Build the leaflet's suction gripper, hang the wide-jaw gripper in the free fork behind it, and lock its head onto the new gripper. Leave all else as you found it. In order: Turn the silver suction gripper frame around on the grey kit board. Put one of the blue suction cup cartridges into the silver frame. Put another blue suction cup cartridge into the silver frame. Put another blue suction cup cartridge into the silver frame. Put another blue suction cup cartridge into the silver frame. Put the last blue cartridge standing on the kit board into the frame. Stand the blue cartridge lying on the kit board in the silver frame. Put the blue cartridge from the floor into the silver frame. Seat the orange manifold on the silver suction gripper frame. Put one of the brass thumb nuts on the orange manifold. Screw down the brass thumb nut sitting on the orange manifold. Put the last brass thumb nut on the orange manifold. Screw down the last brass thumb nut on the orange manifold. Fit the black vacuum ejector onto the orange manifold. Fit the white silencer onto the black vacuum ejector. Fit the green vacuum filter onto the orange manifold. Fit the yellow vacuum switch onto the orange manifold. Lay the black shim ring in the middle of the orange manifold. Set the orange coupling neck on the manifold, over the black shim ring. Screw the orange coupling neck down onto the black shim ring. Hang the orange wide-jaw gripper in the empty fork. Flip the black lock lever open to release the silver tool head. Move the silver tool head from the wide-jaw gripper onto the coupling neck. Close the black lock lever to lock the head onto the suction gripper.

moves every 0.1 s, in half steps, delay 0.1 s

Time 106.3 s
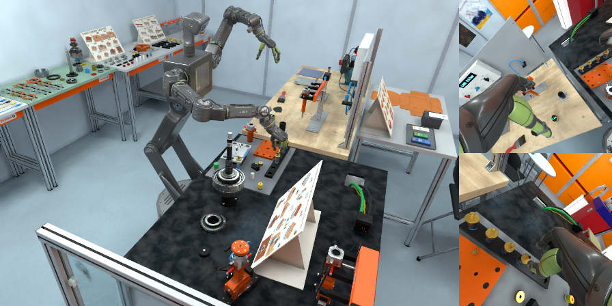C532 R570720605500600500594500467009t515530624i515563625m506544574r490540566l479539560e474661588 L558639717500600501408500540096t515512623i521394624m504394625r487393622l472396602e507595799

R497518500t501507499i501494498m500500497r500500497l500501498
R497508500500500500500t500499500i500499500m500500501r500500501l500500501
Rt500502500i500497500m500500499r500500499l501500500
Rt500503499i501496499m500500497r500500497l500500498
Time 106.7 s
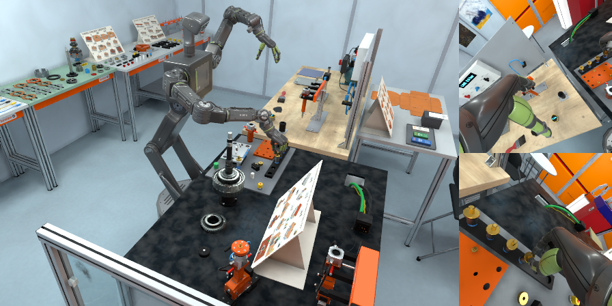C532 R570724605500600500594500467001t516535623i516558624m506543572r490540564l479539558e474663589 L558639717500600501408500540096t515512623i521394624m504394625r487393622l472396602e507595799

Rt500505499i501494498m500500497r500500497l501500497
Rt500505499m500500497r500500497
Rm500500497r500500497l501501498
Rm500500497l500500498
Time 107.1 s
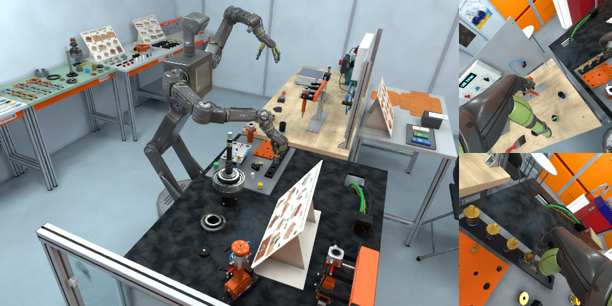C532 R570725605500600500594500467000t515535623i516556624m506544570r490540562l479539556e474663589 L558639717500600501408500540096t515512623i521394624m504394625r487393622l472396602e507595799

Rm500500497r500500497l500500498
Rm500500497r500501497l500500498
Rm500500497l500501498
R499494501m500500497l500501498
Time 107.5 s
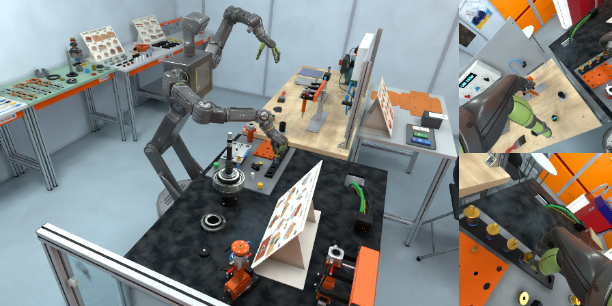C532 R570725605500600500594500467000t515535623i516556624m507544566r490540559l479540553e474663589 L558639717500600501408500540096t515512623i521394624m504394625r487393622l472396602e507595799

R499478501t501505499m500501498r499501499e503486500
R497458500l500501499e500476497
R491442503i500496499m500501499r500501499e497472494
R480438511i501495499r500501499e492474491
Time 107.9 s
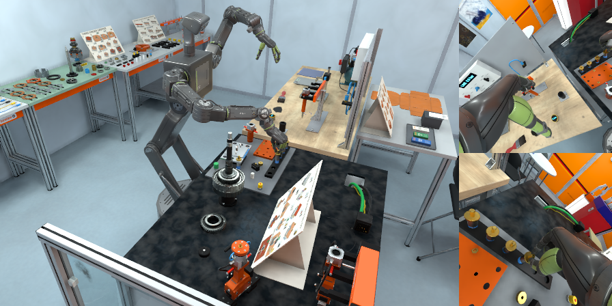C532 R570720605500600500594500467000t515536623i516557624m507545563r490542557l478541552e474661588 L558639717500600501408500540096t515512623i521394624m504394625r487393622l472396602e507595799

R456438526r500501499e473470481
R432442539i501494499
R414458547t501505498
R410466551
